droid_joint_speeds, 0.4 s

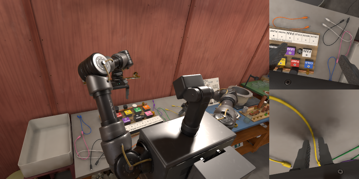R joints 91 65 -121 79 -38 14 72, 558 -526 21, 32 25 -91, -61 79 0, 18. L joints 138 9 -122 88 -75 56 157, 497 130 386, -15 1 -99, 5 100 0, 110. Torso joints 719. Camera -231 407 922, 76 -41 -51, -43 -90 7

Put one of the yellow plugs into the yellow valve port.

[-0.06, -0.02, 0.00, -0.03, 0.05, 0.00, -0.01, 0.84, 0.00, 0.00, 0.00, 0.00, 0.00, 0.00, 0.00, 0.00, 0.000]
